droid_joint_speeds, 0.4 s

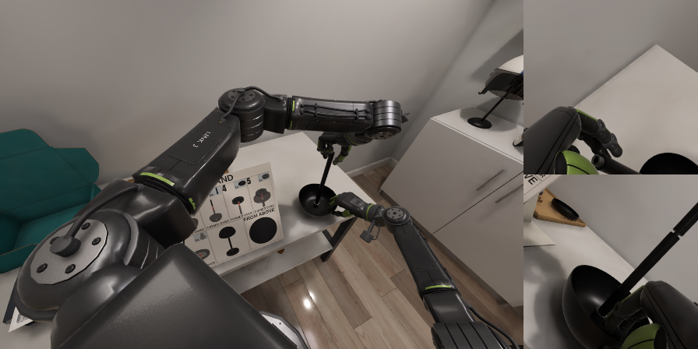R joints 47 4 -49 45 93 -47 -73, 572 69 51, 10 36 -93, 25 90 37, 0, tips 14 38 124, 23 51 124, 7 53 126, -10 43 56, -22 41 51. L joints 93 18 -93 76 60 -105 116, 590 142 272, 1 -1 -100, -48 -88 0, 21, tips 15 -29 124, 24 -65 125, 6 -65 125, -10 -40 66, -21 -39 60. Torso joints 467. Base. Head 37 46. Camera 90 49 677, 55 41 -73, 60 -80 0

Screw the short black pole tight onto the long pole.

[0.00, -0.01, 0.01, -0.02, 0.00, 0.00, -0.02, 0.99, 0.000, 0.000, 0.000, 0.000, 0.000, 0.000, 0.000, 0.000, 0.000, 0.000, 0.000, 0.000, 0.000, 0.000, 0.000, 0.09, -0.65, -0.41, -1.42, 0.80, -0.33, 0.91, 0.82, 0.000, 0.004, 0.000, 0.000, 0.010, 0.000, 0.000, 0.012, 0.000, 0.000, 0.000, 0.000, 0.000, 0.000, 0.000, 0.005, 0.000, 0.000, 0.000, 0.00, 0.00]
